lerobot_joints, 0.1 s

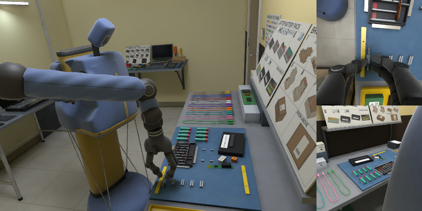R joints 120 46 -122 112 -70 12 130, 733 -287 854, 7 3 -100, 91 40 8, 13, tips 0 -18 177, 15 17 178, -15 17 178. Torso joints 526. Base. Camera 1243 -868 1454, -61 71 -36, 78 62 -10
{"j1.pos": 119.7, "j2.pos": 46.0, "j3.pos": -121.7, "j4.pos": 112.4, "j5.pos": -70.3, "j6.pos": 11.6, "j7.pos": 129.9, "grip.pos": 8, "thumb_x.pos": 0.0, "thumb_y.pos": -18.3, "thumb_z.pos": 176.6, "index_x.pos": 15.2, "index_y.pos": 16.9, "index_z.pos": 178.3, "middle_x.pos": -15.2, "middle_y.pos": 16.6, "middle_z.pos": 177.7, "t1.pos": 525.8, "forward.pos": 0.0, "left.pos": 0.0, "turn_left.pos": 0.0}

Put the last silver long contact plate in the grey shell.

{"j1.pos": 118.7, "j2.pos": 46.1, "j3.pos": -121.7, "j4.pos": 112.5, "j5.pos": -69.7, "j6.pos": 10.6, "j7.pos": 129.9, "grip.pos": 8, "thumb_x.pos": 0.0, "thumb_y.pos": -18.4, "thumb_z.pos": 176.6, "index_x.pos": 15.2, "index_y.pos": 17.0, "index_z.pos": 178.2, "middle_x.pos": -15.2, "middle_y.pos": 16.1, "middle_z.pos": 177.8, "t1.pos": 525.9, "forward.pos": -0.1, "left.pos": 0.1, "turn_left.pos": 0.0}
